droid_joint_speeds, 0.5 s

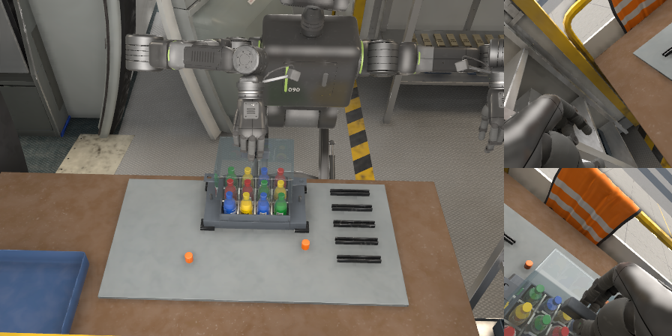R joints 132 46 -93 115 -94 85 -111, 468 -147 222, 3 1 -100, 100 2 3, 12, tips 16 31 126, 21 58 126, 3 57 126, -10 40 66, -21 39 59. L joints 139 91 -94 115 89 -87 24, 401 432 211, 6 0 -100, -100 1 -6, 20, tips 15 -22 124, 15 -72 126, 7 -43 74, -10 -40 66, -21 -39 59. Torso joints 204. Base. Camera 1336 -132 1087, -69 -2 -73, -3 100 0

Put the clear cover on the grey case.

[-0.18, 0.05, -0.12, 0.11, -0.15, -0.18, 0.05, 1.00, 0.000, 0.000, 0.000, 0.000, 0.000, 0.000, 0.000, 0.000, 0.000, 0.000, 0.000, 0.000, 0.000, 0.000, 0.000, 0.00, 0.00, 0.00, 0.00, 0.00, 0.00, 0.00, 0.79, 0.000, 0.000, 0.000, 0.000, 0.000, 0.000, 0.000, 0.000, 0.000, 0.000, 0.000, 0.000, 0.000, 0.000, 0.000, 0.002, 0.000, 0.000, 0.000]
